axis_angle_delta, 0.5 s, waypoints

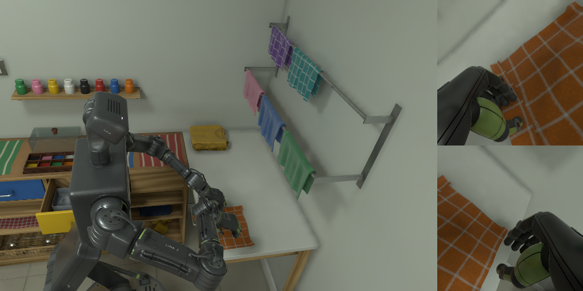R 485 -59 273, 9 0 -100, 100 3 9, 30, tips 15 24 124, 21 70 125, 4 69 125, -13 70 122, -28 72 109. L 488 132 192, 3 -1 -100, -100 6 -3, 25, tips 15 -27 124, 21 -67 125, 4 -66 125, -13 -67 122, -28 -69 109. Base. Camera 131 -857 1383, 25 76 -60, 96 -25 10

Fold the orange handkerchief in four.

right position: 0.0 0.0 0.0; gripper: 3.0; thumb: 0.0 0.0 0.0; index: 0.0 0.0 0.0; middle: 0.0 0.0 0.0; ring: 0.0 0.0 0.0; little: 0.0 -0.1 0.0
left position: 0.0 0.0 -0.3; gripper: 2.5; thumb: 0.0 0.0 0.0; index: 0.0 0.0 0.0; middle: 0.0 -0.1 0.1; ring: 0.0 0.0 0.0; little: 0.0 0.0 0.0
